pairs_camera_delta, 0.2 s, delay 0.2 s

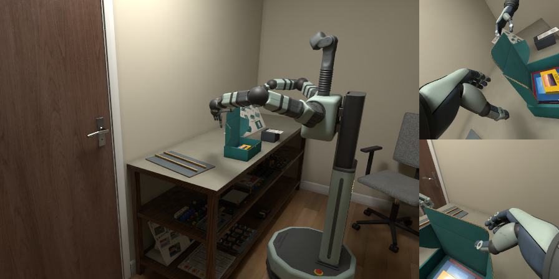R 206 -215 1919, -38 84 -38, -87 -19 45, 38, tips 13 14 105, 17 64 105, 4 65 105, -11 64 102. L 62 -103 1706, 17 79 59, 13 58 -81, 71, tips 13 3 105, 18 -81 105, 3 -81 105, -11 -81 102. Base. Camera 1413, 2 -96 -29

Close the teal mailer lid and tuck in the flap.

R: position x=-10 y=+10 z=-14 rotation rx=+0.1 ry=-0.1 rz=+0.1 grip=-22 thumb thumb_x=+0 thumb_y=+8 thumb_z=+0 index index_x=+0 index_y=-11 index_z=+0 middle middle_x=+0 middle_y=-12 middle_z=+0 ring ring_x=+0 ring_y=-9 ring_z=+0 | L: position x=+0 y=+0 z=+0 grip=+1 thumb thumb_x=+0 thumb_y=+0 thumb_z=+0 index index_x=+0 index_y=+0 index_z=+0 middle middle_x=+0 middle_y=-1 middle_z=+0 ring ring_x=+0 ring_y=-1 ring_z=+0 | base forward=+0 left=+0 turn_left=+0.0
